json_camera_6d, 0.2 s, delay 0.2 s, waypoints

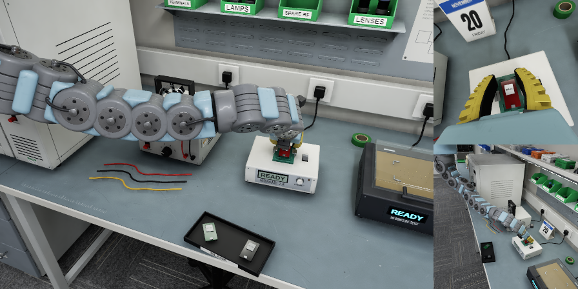R 206 -10 992, 20 25 95, 96 17 -24, 38. Base. Camera 672, 0 -81 -58
{"arm": {"position": [0.206, -0.010, 0.992], "rotation": [0.216, -0.955, 0.202, 0.956, 0.166, -0.241], "gripper": 0.038}, "base": [0.000, 0.000, 0.000]}

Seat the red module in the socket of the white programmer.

{"arm": {"position": [0.201, -0.041, 0.944], "rotation": [0.212, -0.956, 0.202, 0.957, 0.161, -0.243], "gripper": 0.079}, "base": [0.000, 0.000, 0.000]}
